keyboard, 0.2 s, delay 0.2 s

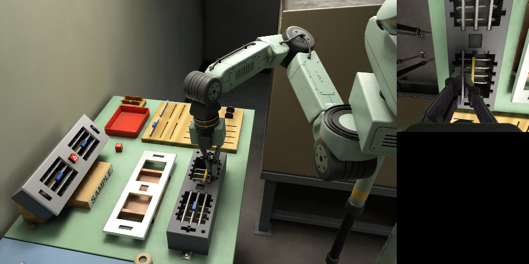R 27 643 689, 10 100 -2, -97 10 21, 3. Base. Camera 706, -1 61 80, 100 2 0

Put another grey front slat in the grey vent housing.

> x3
